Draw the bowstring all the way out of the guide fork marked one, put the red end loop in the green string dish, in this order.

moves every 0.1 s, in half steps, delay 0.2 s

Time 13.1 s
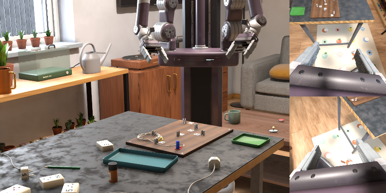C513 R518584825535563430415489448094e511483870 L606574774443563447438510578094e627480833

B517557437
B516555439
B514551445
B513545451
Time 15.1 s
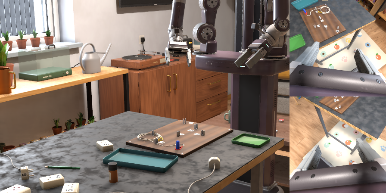C513 R540584798502563422401489489094e552483839 L598574716426563475477510597094e642480757

B560532501
B559531501
B561529500
B552525500
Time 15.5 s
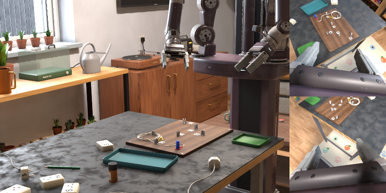C513 R533584767502563423401490488094e548483813 L592574685426563476477510597094e638480731

R512498517 B540521500
R506498515 B531518500
B522513500
B512507500
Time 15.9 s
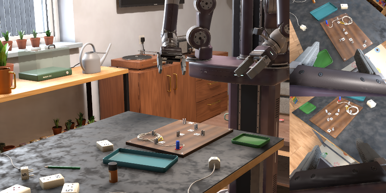C513 R528584743502563422401489489094e544482790 L587574661426563475476510597094e634479710

hold
hold
hold
R500504500
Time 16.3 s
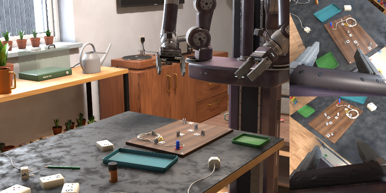C513 R527584735502563422401489488094e543482782 L586574653426563476477510597094e632479702

hold
hold
hold
hold
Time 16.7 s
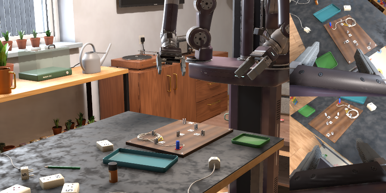C513 R527584736502563422401489489094e543482783 L586574654426563475476510597094e632479702

L490506497498512496500
L476510492496528489494
L463514486492544484500
L453514482490554480495
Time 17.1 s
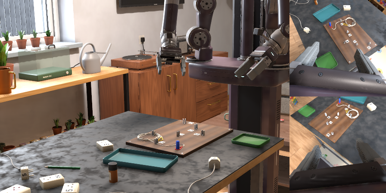C513 R527584736502563422401489489094e543482783 L586574654426563476477510597094e632479701

L447518480487560477500
L444520477483566477495
L444522474480570474500
L444522472477568475495
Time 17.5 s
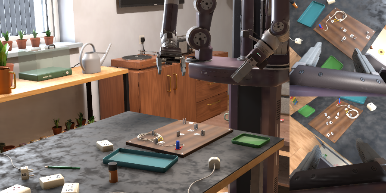C513 R527584736502563422401489489094e543482783 L577577651430572497512516598083e626482692

L445524470473566476500
L443524469470566477495
L444526467469566478500
L444528464466566479495
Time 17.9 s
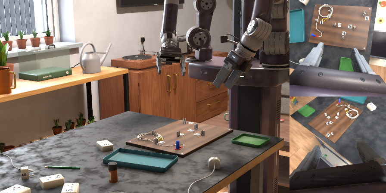C513 R527584736502563422401489489094e543482783 L564582645452586517566523571073e615488683

L444530462463562482500
L442532463461562485495
L442536463458562485500
L442538460458562485494
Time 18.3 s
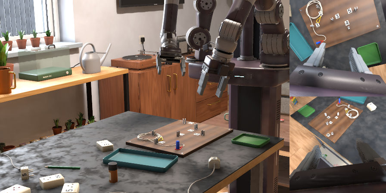C513 R527584736502563422401489489094e543482783 L552588637474596513594522527063e601497678

L441542459459560491500
L442548460460560497495
L448554465464556500500
L455556470471552505497
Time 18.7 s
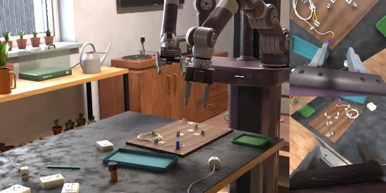C513 R527584736502563422401489489094e543482783 L541595629485599496598514483052e589507677

L466554479475546506500
L477550485479538504500
L487538490485530503500
L495528494488520503500
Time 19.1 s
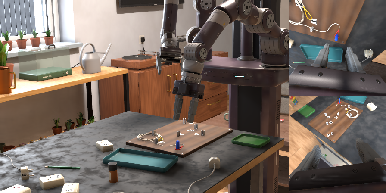C513 R527584736502563422401489489094e543482783 L529607622479595478580504441044e583516675

L502516497493510502500
L503508500497504500497
L503502500500500500497
hold
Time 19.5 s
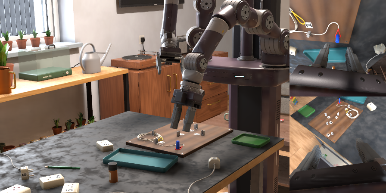C513 R527584736502563422401489489094e543482783 L526613620474593474570500428044e582520674

hold
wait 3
L503502502
hold
hold
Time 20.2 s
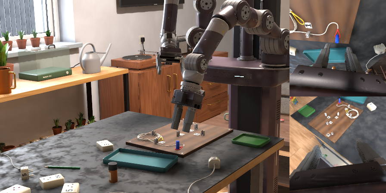C513 R527584736502563422401489489094e543482783 L527613620474593474570500428041e582520674

hold
L497520500499502502497
L491540498499502502488
L486552495
L486550492
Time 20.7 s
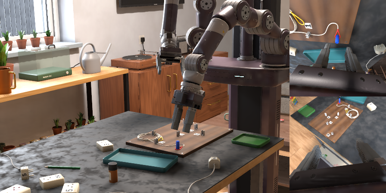C513 R527584736502563422401489489094e543482783 L527615620473593474569500428040e582521674

L489544491
L492534491
L495522494
L498516496
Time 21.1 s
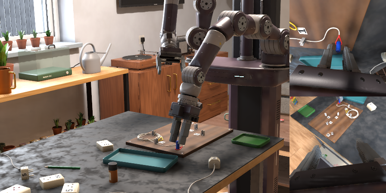C513 R527584736502563422401489489094e543482783 L524625618473593474569500428029e579530672

L498508499
hold
L502502501
hold
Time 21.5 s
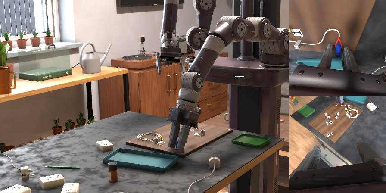C513 R527584736502563422401489489094e543482783 L523628617473593474569500428029e578534671

hold
L501504498
L500506497500500500497
hold
L500506497499500502500
L500506497499500502497
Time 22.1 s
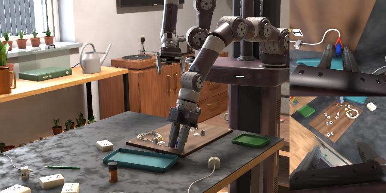C513 R527584736502563422401489489094e543482783 L523628617473593474569500428029e578535671

hold
L500506497500500500496
hold
L500506497499500502500
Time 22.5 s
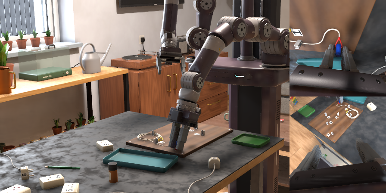C513 R527584736502563422401489489094e543482783 L523628617473593474569500428024e578535671

hold
L500506497499500502496
hold
L498500499
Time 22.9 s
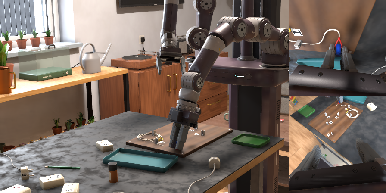C513 R527584736502563422401489489094e543482783 L523628617473593474569500427020e578535671

L500486500
L500470500
L502456501
L502448504
